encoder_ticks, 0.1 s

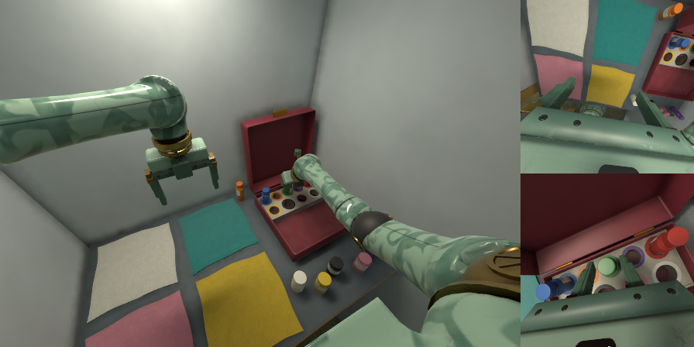R joints 37 25 -13 56 43 -65 23, 615 -415 95, 53 -7 -85, -14 -99 -1, 44. L joints 104 3 -101 74 135 -100 100, 475 -27 355, 0 0 -100, 0 -100 0, 110. Torso joints 449. Camera 110 -36 697, 68 -32 -66, -43 -90 0
2463,2331,1898,2682,2537,1311,2309,44,3236,2085,897,2895,3583,908,3187,110,449

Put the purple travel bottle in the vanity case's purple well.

2456,2335,1902,2706,2541,1292,2322,44,3236,2085,897,2896,3583,908,3187,110,449
